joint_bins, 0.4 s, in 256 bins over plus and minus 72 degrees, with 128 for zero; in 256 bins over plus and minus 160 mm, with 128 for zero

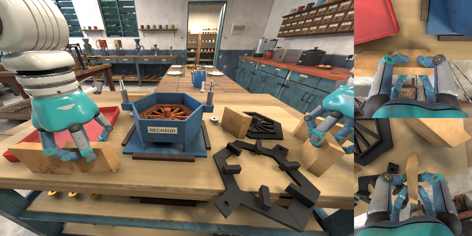R joints 66 71 -78 116 83 -75 -138, 399 -308 80, 0 -1 -100, -95 -30 0, 26, tips 0 -20 121, 18 0 121, 0 19 121, -19 0 121. L joints 62 59 -72 131 -105 85 42, 322 210 82, -1 0 -100, 74 -67 0, 25, tips 0 20 121, 20 0 121, 0 -19 120, -18 0 121. Torso joints 503. Base. Head 6 32. Camera 166 9 269, 85 8 -52, 10 -100 0

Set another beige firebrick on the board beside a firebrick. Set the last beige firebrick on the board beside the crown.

128 128 128 127 129 129 127 61 128 114 134 149 127 140 129 149 140 106 127 141 128 128 128 128 128 128 128 60 128 143 134 149 128 140 128 108 139 108 128 139 128 128 128 128 128 128
